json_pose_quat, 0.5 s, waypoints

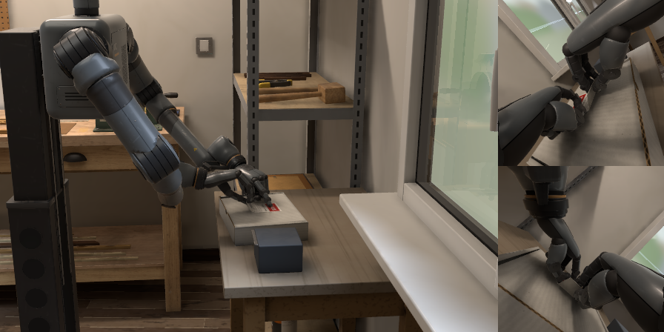R 459 81 86, 64 -7 -76, 76 15 63, 0, tips 17 41 123, 24 54 125, 6 54 124, -13 50 120. L 492 140 45, 26 -26 -93, -66 65 -36, 0, tips 35 -77 94, 30 -110 121, 6 -40 65, -13 -38 59. Base. Camera 446 -1736 699, 1 96 -27, 100 -1 0
{"right": {"position": [0.459, 0.081, 0.086], "rotation": [0.280, 0.622, 0.703, 0.200], "gripper": 0.000, "thumb": [0.017, 0.041, 0.123], "index": [0.024, 0.054, 0.125], "middle": [0.006, 0.054, 0.124], "ring": [-0.013, 0.050, 0.120]}, "left": {"position": [0.492, 0.140, 0.045], "rotation": [0.069, -0.379, 0.907, -0.172], "gripper": 0.000, "thumb": [0.035, -0.077, 0.094], "index": [0.030, -0.110, 0.121], "middle": [0.006, -0.040, 0.065], "ring": [-0.013, -0.038, 0.059]}, "base": [0.000, 0.000, 0.000]}

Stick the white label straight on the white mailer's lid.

{"right": {"position": [0.459, 0.080, 0.085], "thumb": [0.019, 0.050, 0.120], "index": [0.023, 0.048, 0.122], "middle": [0.006, 0.049, 0.122]}, "left": {"position": [0.492, 0.140, 0.033], "thumb": [0.035, -0.077, 0.095], "ring": [-0.013, -0.037, 0.060]}}
